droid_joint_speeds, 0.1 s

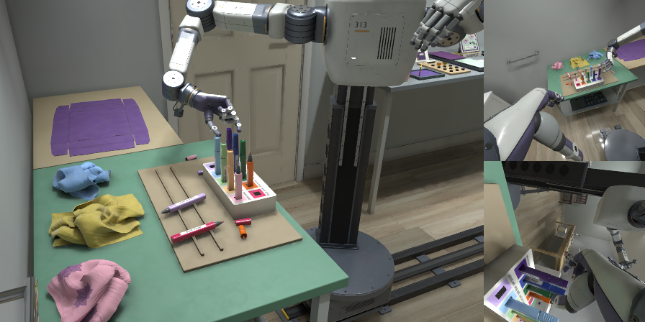R joints 74 108 -108 102 -17 70 -8, 328 -429 961, 73 47 -50, -53 85 2, 33, tips 15 14 125, 15 80 125, 6 43 74, -10 41 66, -22 39 59. L joints -34 133 60 113 145 -55 5, 401 79 1253, -31 -16 -94, -60 80 6, 96, tips 15 12 123, 21 -106 124, 4 -106 125, -13 -107 122, -28 -104 102. Torso joints 727. Base. Camera 1503 -284 1456, -89 -8 -45, -9 100 0

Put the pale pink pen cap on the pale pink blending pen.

[-0.16, 0.08, 0.35, 0.01, -0.39, 0.14, 0.44, 0.66, 0.000, 0.000, 0.000, 0.000, 0.000, 0.000, 0.000, 0.000, 0.000, 0.000, 0.000, 0.000, 0.000, 0.000, 0.000, 0.00, 0.01, 0.00, -0.01, 0.00, 0.00, 0.00, 0.00, 0.000, 0.000, 0.000, 0.000, 0.000, 0.000, 0.000, 0.000, 0.000, 0.000, 0.000, 0.000, 0.000, 0.000, 0.000, 0.000, 0.000, 0.000, 0.00]
